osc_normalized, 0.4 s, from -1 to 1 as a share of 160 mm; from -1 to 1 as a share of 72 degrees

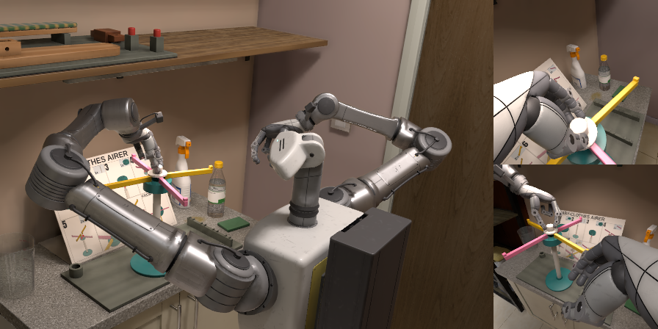R 332 -256 365, -6 58 -81, 99 10 0, 34, tips 15 26 134, 25 76 135, 7 76 136, -11 43 71. L 564 -57 332, -27 -27 -92, -71 70 0, 20, tips 15 -32 134, 26 -67 136, 6 -69 134, -11 -46 60. Base. Camera -482 1005 922, 53 -77 -36, -80 -59 8

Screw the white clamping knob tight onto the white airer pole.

[0.000, 0.000, 0.000, 0.000, 0.000, 0.000, 0.34, 0.000, 0.000, 0.000, 0.000, 0.000, 0.000, 0.000, 0.000, 0.000, 0.000, 0.000, 0.000, 0.000, -0.001, 0.008, 0.001, 0.002, -0.014, 0.57, 0.000, 0.076, 0.015, 0.011, -0.069, 0.018, 0.002, -0.023, 0.004, 0.000, 0.000, 0.000, 0.000, 0.000, 0.000]
